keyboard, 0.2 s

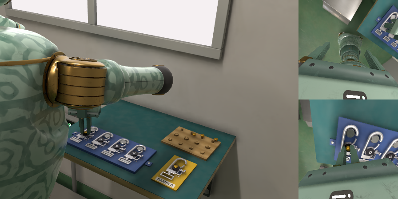R -209 592 958, 0 100 0, 100 0 -8, 14. L -416 429 899, 0 100 0, 98 0 -20, 110. Camera 629, 2 42 91, 100 -6 0

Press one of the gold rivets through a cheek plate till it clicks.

R> x7
